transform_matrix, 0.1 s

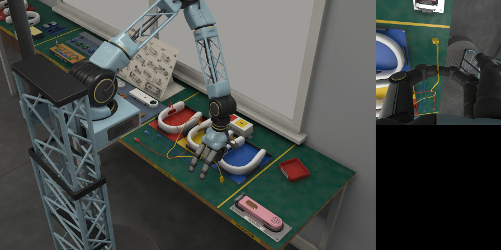R 420 -262 150, -15 0 -99, -99 -5 15, 0, tips 0 -12 157, 30 95 176, 0 7 160, -30 94 176. Base. Camera -637 -1230 1489, 54 57 -62, 73 -68 0
matrix: 0.050 -0.987 -0.154 0.420 -0.999 -0.050 0.000 -0.262 -0.008 0.154 -0.988 0.150; gripper: 0.000; thumb: 0.000 -0.012 0.157; index: 0.030 0.095 0.176; middle: 0.000 0.007 0.160; ring: -0.030 0.094 0.176
base: 0.000 0.000 0.000

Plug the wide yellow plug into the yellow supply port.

matrix: 0.037 -0.987 -0.157 0.416 -0.999 -0.037 0.001 -0.263 -0.007 0.157 -0.988 0.110; thumb: 0.000 -0.002 0.152; middle: 0.000 -0.009 0.150; ring: -0.030 0.095 0.176
